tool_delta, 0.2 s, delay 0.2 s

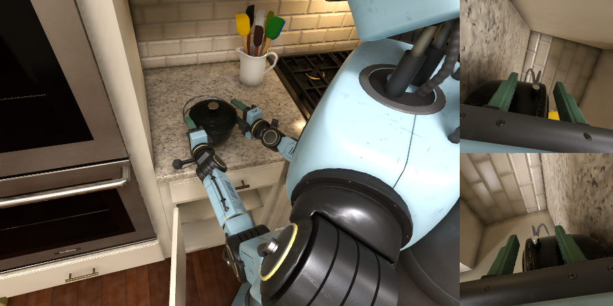R 57 667 779, -62 8 78, 5 100 -7, 55. L -99 666 673, -41 9 91, -4 -100 8, 55. Camera 1678, 5 76 65, 100 -6 0

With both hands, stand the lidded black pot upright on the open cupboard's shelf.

R500500501500500500465 L500500501500500500465
